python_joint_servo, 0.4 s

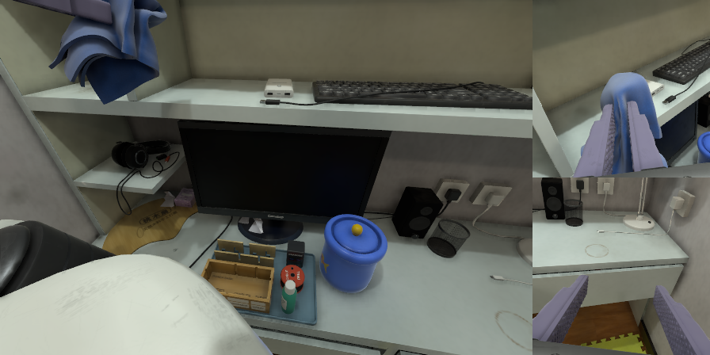R joints -36 35 44 127 86 -52 -35, 418 -392 225, 84 34 -42, 38 -93 0, 81. L joints 114 121 -25 116 112 -96 9, 191 510 641, 96 13 -24, 13 -99 -4, 16. Torso joints 391. Base. Head 50 34. Camera 127 68 619, 53 64 -56, 77 -64 0
right.servo_j([-0.629, 0.614, 0.774, 2.217, 1.494, -0.905, -0.617])
right.gripper.move(0.081)
left.servo_j([1.991, 2.116, -0.434, 2.019, 1.954, -1.670, 0.159])
left.gripper.move(0.016)
torso.move(0.391)
base.move(0.000, 0.000, 0.000)
head.move(0.872, 0.592)

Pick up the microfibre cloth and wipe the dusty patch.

right.servo_j([-0.629, 0.614, 0.774, 2.217, 1.492, -0.904, -0.616])
left.servo_j([2.118, 2.308, -0.489, 1.978, 1.763, -1.672, 0.010])
left.gripper.move(0.009)
